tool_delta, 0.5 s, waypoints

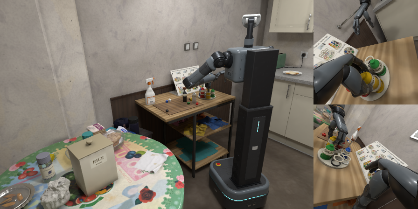R 689 628 2228, -29 96 1, -96 -29 6, 96, tips 17 -13 122, 29 106 123, 6 107 125, -18 107 121. L 502 662 1995, 1 100 1, -25 1 -97, 32, tips 17 -21 123, 26 -70 125, 6 -70 124, -13 -42 57. Base. Camera 762, -2 37 93, 100 5 0

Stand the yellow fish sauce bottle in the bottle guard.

R500500500500500500499t500500501i500500500m500500500r500500500 L500500499499499500508t500504500i500495500m500495500r500500500 B500500500
